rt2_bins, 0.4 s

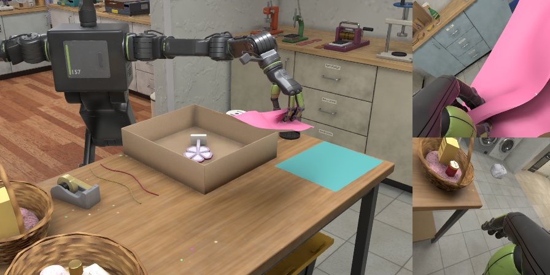R 398 -310 244, 0 0 -100, 100 0 0, 96, tips 15 -12 123, 21 106 124, 4 106 125, -13 107 122, -28 104 102. L 529 675 229, 4 -3 -100, -67 -74 -1, 12, tips 17 -37 123, 21 -58 125, 4 -71 124, -12 -61 121, -28 -65 110. Camera 1760 454 699, -92 0 -40, 0 100 -1

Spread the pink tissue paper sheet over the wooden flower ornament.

0 128 128 128 128 128 128 0 128 128 128 128 128 128 128 128 128 128 128 128 128 128 128 127 127 138 128 128 128 254 128 128 128 128 128 128 128 128 128 128 128 128 128 128 128
